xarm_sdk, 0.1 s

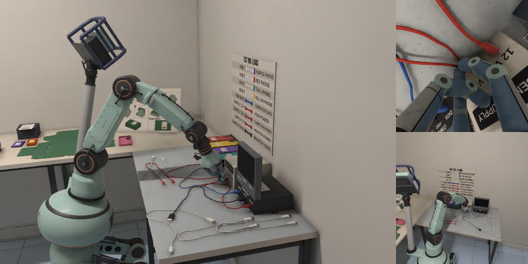R 524 -188 28, 42 1 -91, 91 2 42, 12, tips 0 28 102, 7 -1 145, -7 0 145. Base. Camera 90 -1595 710, 22 93 -30, 97 -24 -2
arm.set_servo_cartesian([523.9, -188.1, 28.3, 155.3, 0.1, 91.0])
arm.set_gripper_position(73)
arm.move_thumb(0.0, 28.4, 102.3)
arm.move_index(7.0, -1.0, 144.6)
arm.move_middle(-7.0, -0.5, 144.6)
base.move(0.0, 0.0, 0.0)

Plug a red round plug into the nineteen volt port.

arm.set_servo_cartesian([530.2, -187.7, 28.3, 155.2, 0.2, 91.0])
arm.set_gripper_position(58)
arm.move_thumb(0.0, 27.4, 100.3)
arm.move_index(-2.0, 6.0, 142.6)
arm.move_middle(3.0, 5.5, 141.6)
base.move(0.1, 0.0, 0.0)
